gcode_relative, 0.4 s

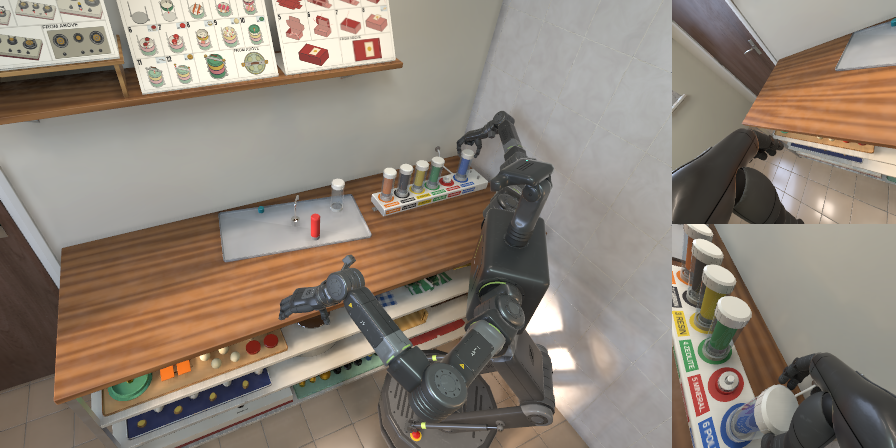R 140 -848 1015, 1 0 -100, 98 -21 1, 63, tips 15 8 124, 24 85 125, 6 86 126, -10 40 66, -22 39 59. L 509 338 1111, 0 0 -100, -100 0 0, 96, tips 15 12 123, 21 -106 124, 4 -106 125, -13 -107 122, -28 -104 102. Base. Camera 267 958 2064, 20 -71 -68, -95 -31 4

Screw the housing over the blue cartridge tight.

T1 G91 G1 X-0.4 Y0.2 Z0.9 A-0.1 B0.1 C0.1 S61.8
T1 M100 (thumb) 0.5 1.2 0.0
T2 G91 G1 X-0.2 Y0.3 Z0.0
